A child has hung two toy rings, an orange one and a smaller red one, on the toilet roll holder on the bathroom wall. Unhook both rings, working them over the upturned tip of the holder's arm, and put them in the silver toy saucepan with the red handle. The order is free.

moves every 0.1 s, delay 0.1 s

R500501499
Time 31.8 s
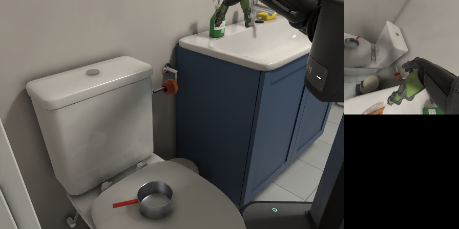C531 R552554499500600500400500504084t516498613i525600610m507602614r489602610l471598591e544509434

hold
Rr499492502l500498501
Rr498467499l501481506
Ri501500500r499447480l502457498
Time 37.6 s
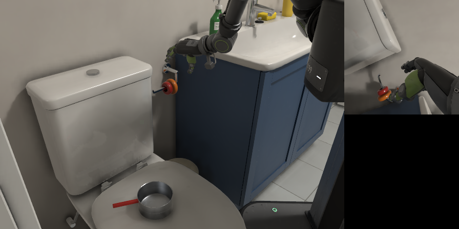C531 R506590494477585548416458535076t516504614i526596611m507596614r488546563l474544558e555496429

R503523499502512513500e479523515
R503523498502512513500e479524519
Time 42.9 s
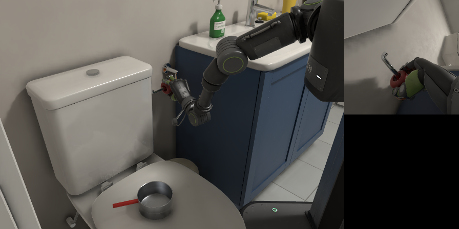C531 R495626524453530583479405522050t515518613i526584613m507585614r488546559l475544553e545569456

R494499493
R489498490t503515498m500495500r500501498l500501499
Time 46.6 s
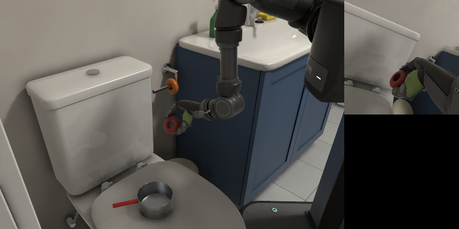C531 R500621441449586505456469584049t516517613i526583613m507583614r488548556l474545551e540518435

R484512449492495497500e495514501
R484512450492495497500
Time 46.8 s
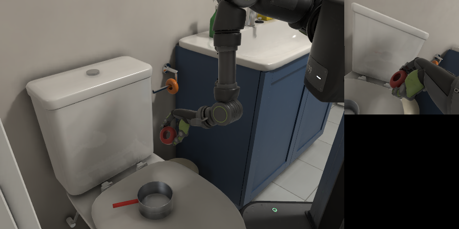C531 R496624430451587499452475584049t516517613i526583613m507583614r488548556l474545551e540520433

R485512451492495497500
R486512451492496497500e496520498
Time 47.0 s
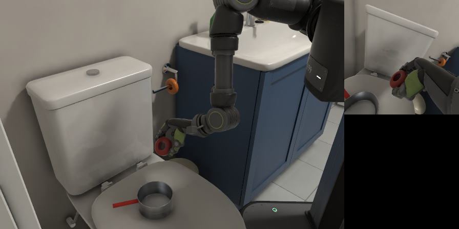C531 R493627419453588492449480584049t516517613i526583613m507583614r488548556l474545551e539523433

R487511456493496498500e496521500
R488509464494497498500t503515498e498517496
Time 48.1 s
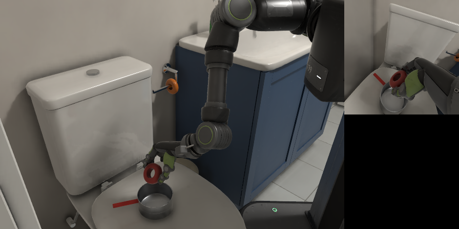C531 R486632399458589480443492582049t517517613i526583613m507583614r488548556l474545551e537534431

R499519501
R498526502
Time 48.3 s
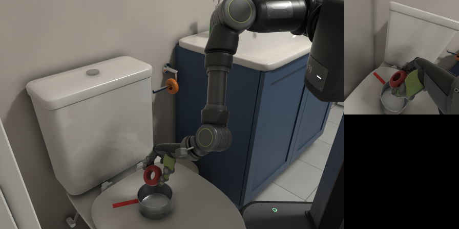C531 R486634399458588479443492582049t517517613i526583613m507583614r488548556l474545551e537535430

R499528501e500530504
R499527501
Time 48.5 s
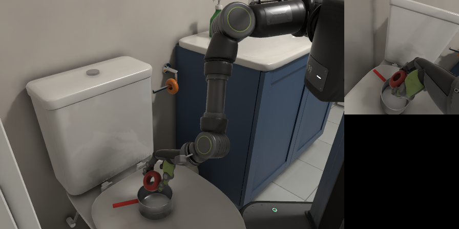C531 R486640399457588479443492582049t517517613i526583613m507583614r488548556l474545551e537540429

R500523502
R500518500
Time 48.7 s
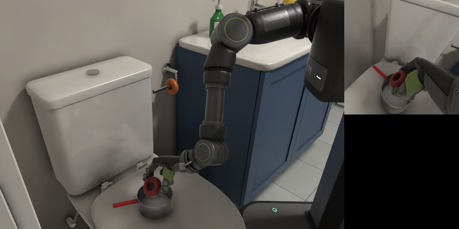C531 R485646399458588479444492582049t517517613i526583613m507583614r488548556l474545551e537547431

R500515500
R500511500
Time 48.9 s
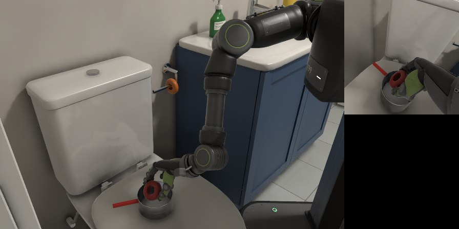C531 R485649399457588479443492582049t517517613i526583613m507583614r488548556l474545551e538550430

hold
R501502499t501515498
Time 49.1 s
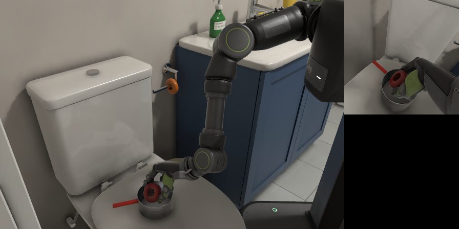C531 R485651399457588479443492582049t517517613i526583613m507583614r488548556l474545551e539552429

hold
hold
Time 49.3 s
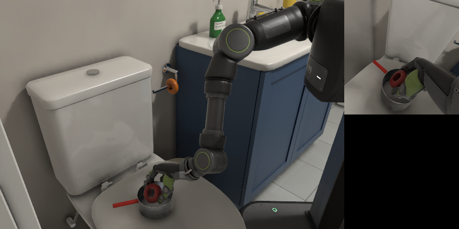C531 R486651399457588479443492582049t516517613i526583613m507583614r488548556l474545551e539553429

Rt501511498i499495500m500497500
Rt501504499i500498500m500499500
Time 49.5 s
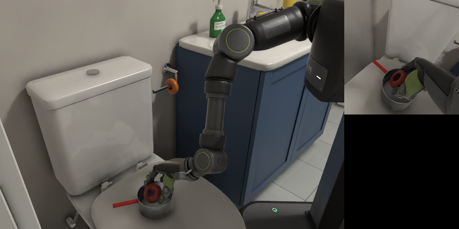C531 R486651399457588479443492582049t516517613i526583613m507583614r488548556l474545551e539553429

Rt500499500i500501500m500501500
Rt500499500i500501500m500501500
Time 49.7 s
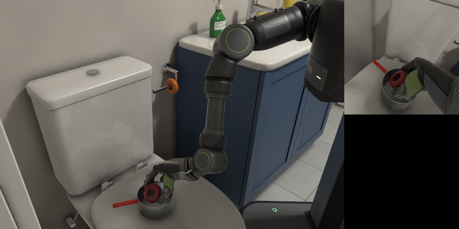C531 R486651399457588479443492582051t516517613i526584613m506583614r488548556l474545551e539553429

Rt500498500i500502500m500502500
Rm500502500
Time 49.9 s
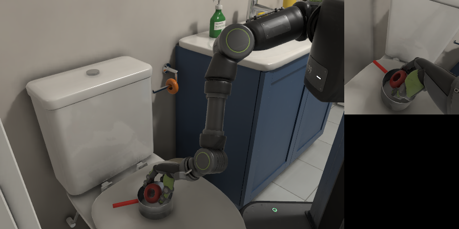C531 R486651399457588479443492582053t516515613i526585613m507584614r488548556l474545551e539553429

Ri500501500
Rt501498500m500502500r500500501l500500501
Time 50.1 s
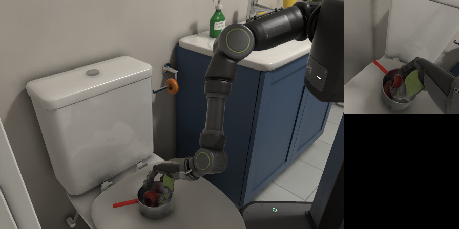C531 R486651399457588479443492582055t516515613i526586613m507585614r488548556l474545551e539553429

R500500500r500499504l500499503
R500495500r500499503
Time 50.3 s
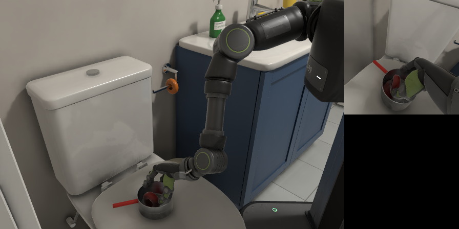C531 R486651399457588479443492582056t516514613i526586613m507586614r488548556l474545552e539553429

R500489500r500498504l500499504
R500477500r500499503
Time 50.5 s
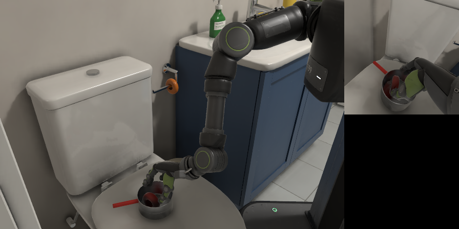C531 R486649399457588479443492582057t517513613i526586613m507587614r488547559l474545554e539552429

R501467502r500499503l500500503
R504463511503500500500r500500503l500500503
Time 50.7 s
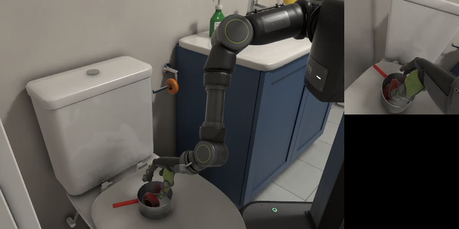C531 R485643399457588479443492582057t517513613i526586613m507587614r488546561l474544556e538548430

R507464520506501500500
R511472533509502499500
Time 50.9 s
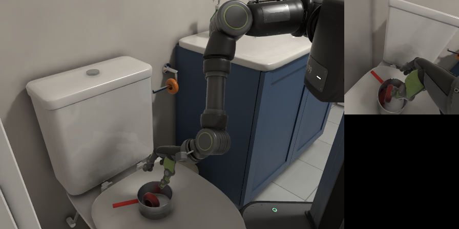C531 R487635402457589482443490582057t517513613i526586613m507587614r488546562l474544557e537540433

R514480543512502499500
R516486548513503499500
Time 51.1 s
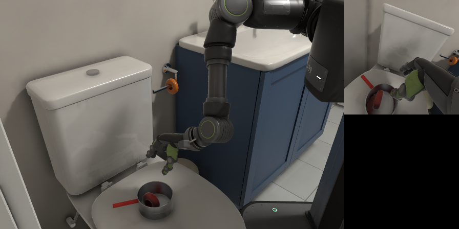C531 R489629410458590489445484582057t517513613i526586613m507587614r488546563l474544558e536533436

R516488549514503499500
R516488549514503499500
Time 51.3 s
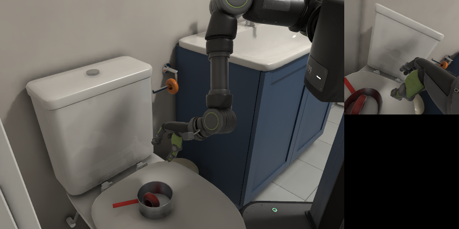C531 R493626421458591498446477581057t517513613i526586613m507587614r488546563l474544558e537528440

R516488549514503499500
R517488550514503499500
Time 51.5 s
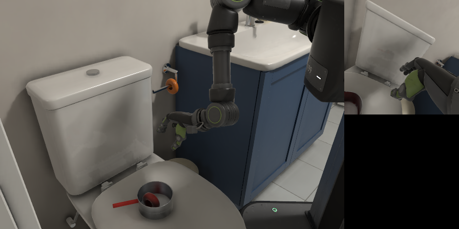C531 R496623432459591508447469579057t517513613i526586613m507587614r488546563l474544558e537524442

R517488550514503499500
R515489549514503499500
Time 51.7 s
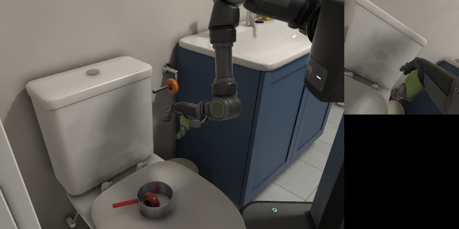C531 R500620443460590518449462577057t517513613i526586613m507587614r488546563l474544558e538521445

R514490549514503499500
R513491550514503499500
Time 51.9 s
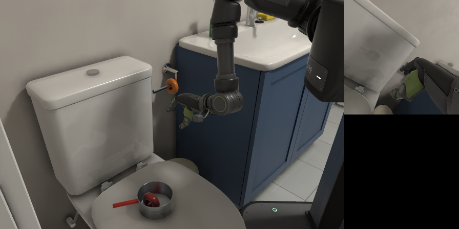C531 R503618454461588528450454573057t517513613i526586613m507587614r488546563l474544558e539519446

R512493550514503499500
R511494551515503499500
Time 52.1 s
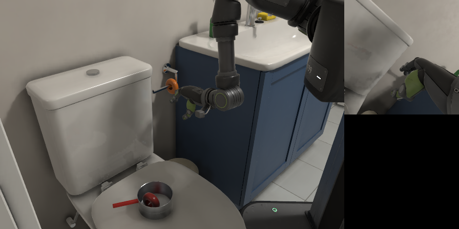C531 R506616465462585537451447569057t517513613i526586613m507587614r488546563l474544558e540518448

R510496551515503500500
R508499551515503500500
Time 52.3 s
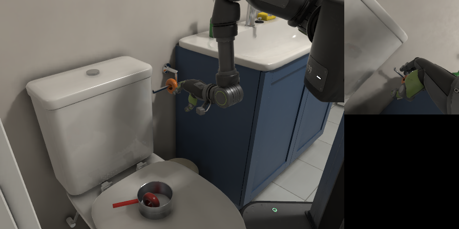C531 R509614476464580547452440564057t517513613i526586613m507587614r488546563l474544558e540518449

R506500552515503499500
R505501547513503499500
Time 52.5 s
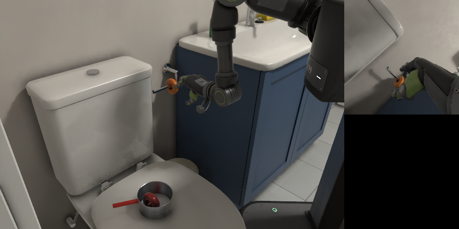C531 R510614488465575556453434558057t517513613i526586613m507587614r488546563l474544558e539521450

R505501540511503499500
R503501528508502500500
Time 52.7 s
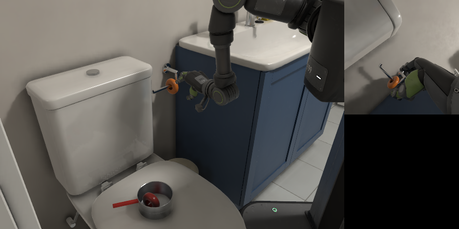C531 R511614498467570564453429553057t517513613i526586613m507587614r488546563l474544558e538524452

R502501516505501500500
R501501507
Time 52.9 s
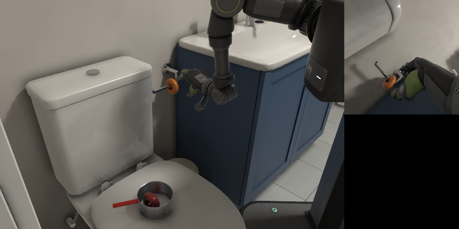C531 R512613503467566568454427550057t517513613i526586613m507587614r488546563l474544558e538527453

R500501502501500500500
hold
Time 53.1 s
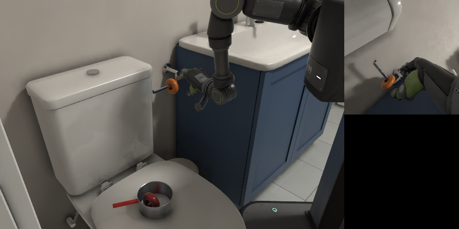C531 R512614504468565568454426549057t517513613i526586613m507587614r488546563l474544558e538528454

R500500499
Rt500498500i500503499m500503500
R499503502502500502500t500492500i500508498m500508500
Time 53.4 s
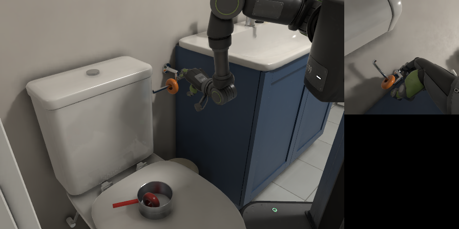C531 R512613504468565569454426549057t517513613i526586613m507587614r488546563l474544558e537528454

R498505506504500505500t500487500i500513497m500513500
R496509512507499508500t500488500m500512500
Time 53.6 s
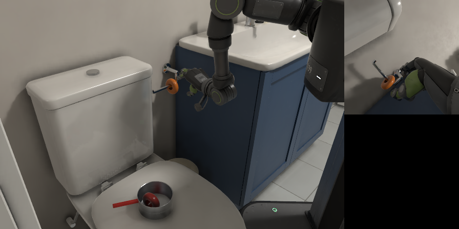C531 R512614505467564569454425548061t517511613i526587613m507590614r488546563l474544558e537529454

R495511517510499510500m500507500
R494513519512499512500
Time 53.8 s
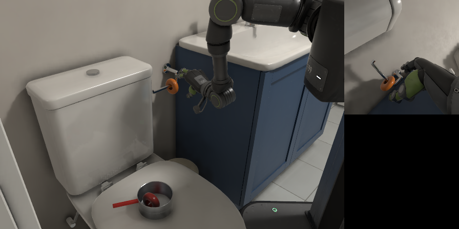C531 R511615507463559572458420544079t517502613i526596611m507599614r488546563l474544558e537534454

R493513519512498513500
R493514521511498512500
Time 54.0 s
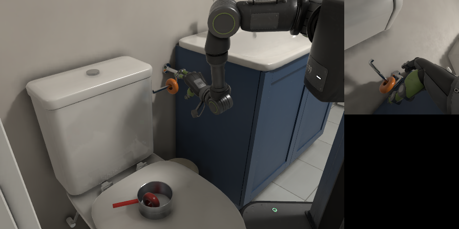C531 R509617512458549576465413536084t516499613i526599610m507601614r488546563l474544558e537543456

R492514523510499510500
R489512523506499507500
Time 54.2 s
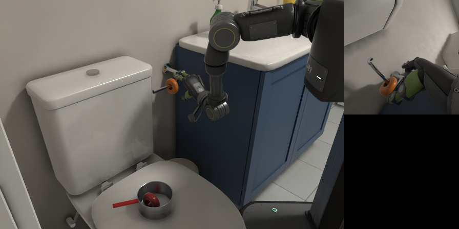C531 R508620516453538579473408528084t516499613i526599610m507601614r488546563l474544558e539553458

R487509522502499503500
R488507519
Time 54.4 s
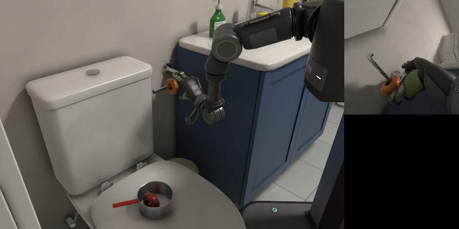C531 R505622521450531581478405523084t516499613i526599610m507601614r488546563l474544558e542561460

R490507515500500500500
R492505511
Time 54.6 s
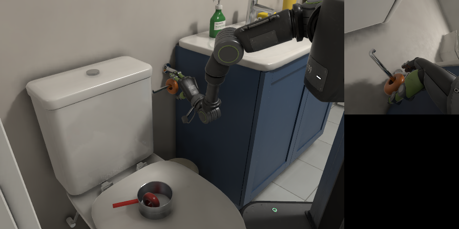C531 R503624526450530581479405522084t516499613i526599610m507601614r488546563l474544558e544564462

R495504508
R497502504
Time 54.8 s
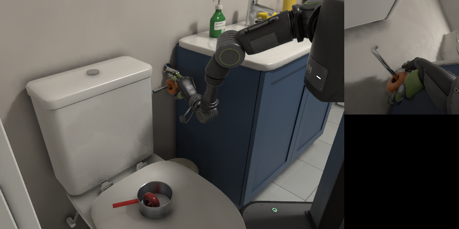C531 R501625528450530581479405522084t516499613i526599610m507601614r488546563l474544558e545566463

hold
hold
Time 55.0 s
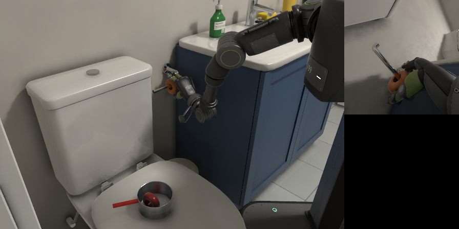C531 R500625530450530581479405522084t516499613i526599610m507601614r488546563l474544558e546567463

hold
Rt500506500i500495502m500495500
Rt500511500i500490503m500489500
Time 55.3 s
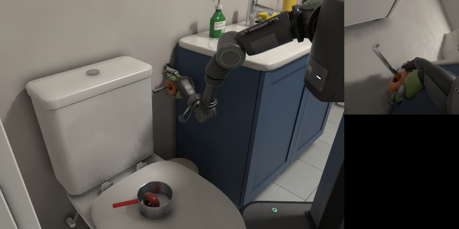C531 R500625530450530581479405522084t516499613i526599610m507601614r488546563l474544558e546567463

Rt500512500i500490503m500488500
Rt500511500i500491502m500488500
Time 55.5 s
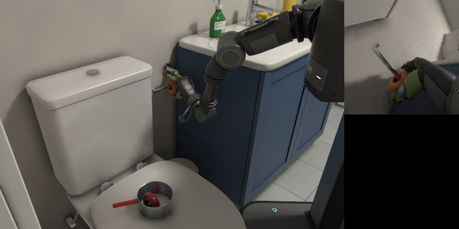C531 R500625530450530581479405522076t517504614i526595611m507596614r488546563l474544558e546567463

Rt499500500i500501500m500501500
Rt500506500i499500500m500501500r500500499l500500499
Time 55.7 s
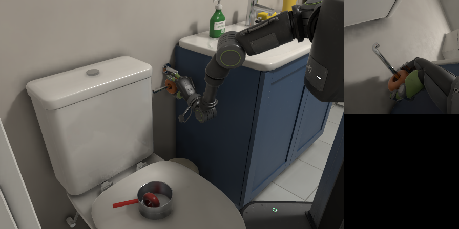C531 R500625530450530581479405522065t516508613i526590613m507589614r488546563l474544558e546567463

Rt501513500i499498500m500498500r500500498l500500498
Rt502516499i499495501m500494500
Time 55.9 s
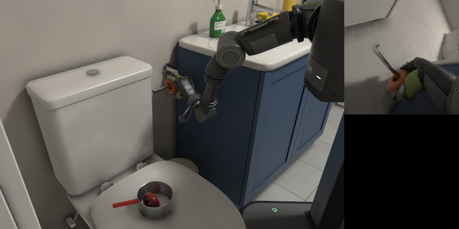C531 R500625530450530581479405522066t516509613i526591612m507590614r488546563l474544558e546567463

Ri500494501r500500498l501500498
Rt501515499i500491502m500492500r500500498l501500498
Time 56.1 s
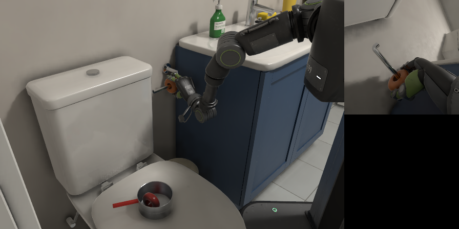C531 R500625530450530581479405522063t516511614i525591612m507590614r488546562l474544556e546567463

Ri500490501m500491499r500500498
Rt501516498r500500498l500500498
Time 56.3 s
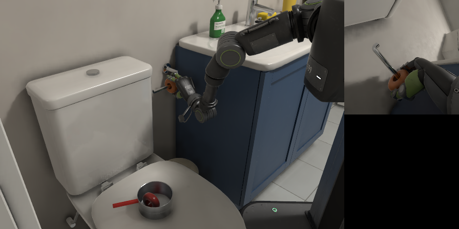C531 R500625530450530581479405522063t516511614i526590612m507589615r488546560l475544555e546567463

Ri499492501r500500498l500500498
R498501498i499494501m500495500r500500498
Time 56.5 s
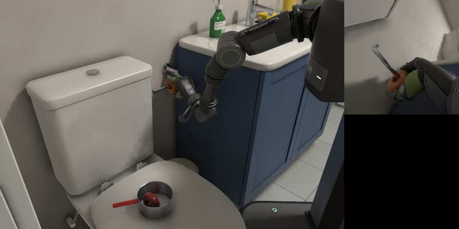C531 R500625529450530581479405522063t516509614i526589613m507587614r488546560l475544555e545567463

R495499495
R489498489498500501500t503519499r500500498l500500498
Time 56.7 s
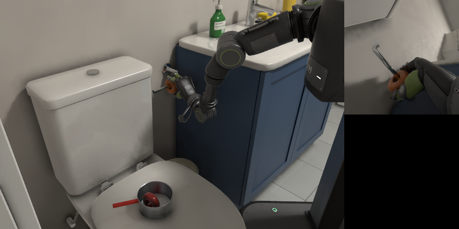C531 R500625529450530581479405522063t515509613i526588613m506587614r488546558l475544553e545567463

R482497482494500502500
R478497478489499502500
